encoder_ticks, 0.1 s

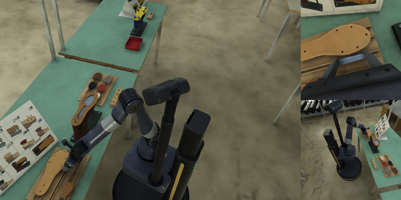R joints -56 28 99 -33 35 65, 386 353 35, 46 12 -88, 25 -97 0, 76. Torso joints 369. Base. Camera -262 831 1318, 28 -64 -72, -88 -48 8
1415,2369,3173,1677,2451,2787,76,369,0,0,2048

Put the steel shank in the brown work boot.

1415,2370,3173,1676,2451,2787,61,369,0,0,2048
